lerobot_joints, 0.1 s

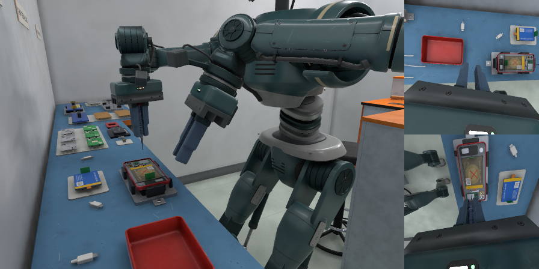R joints 86 13 -81 88 -94 98 157, 452 0 120, -1 -1 -100, 99 14 -1, 9. L joints 83 69 -80 131 -113 75 53, 437 233 135, 49 -11 -87, -20 -98 1, 16. Torso joints 382. Base. Camera 592 629 290, -42 -86 -28, -90 44 -2
{"right_j1.pos": 86.0, "right_j2.pos": 13.1, "right_j3.pos": -81.0, "right_j4.pos": 88.4, "right_j5.pos": -93.9, "right_j6.pos": 98.5, "right_j7.pos": 156.9, "right_grip.pos": 8, "left_j1.pos": 82.7, "left_j2.pos": 68.8, "left_j3.pos": -80.0, "left_j4.pos": 131.5, "left_j5.pos": -113.2, "left_j6.pos": 75.1, "left_j7.pos": 53.1, "left_grip.pos": 14, "t1.pos": 381.6, "forward.pos": 0.0, "left.pos": 0.0, "turn_left.pos": 0.0}

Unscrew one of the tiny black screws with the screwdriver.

{"right_j1.pos": 85.8, "right_j2.pos": 13.2, "right_j3.pos": -81.1, "right_j4.pos": 88.4, "right_j5.pos": -94.0, "right_j6.pos": 98.4, "right_j7.pos": 157.3, "right_grip.pos": 0, "left_j1.pos": 82.7, "left_j2.pos": 68.8, "left_j3.pos": -80.0, "left_j4.pos": 131.5, "left_j5.pos": -113.2, "left_j6.pos": 75.1, "left_j7.pos": 53.1, "left_grip.pos": 14, "t1.pos": 381.6, "forward.pos": -0.1, "left.pos": 0.0, "turn_left.pos": 0.0}
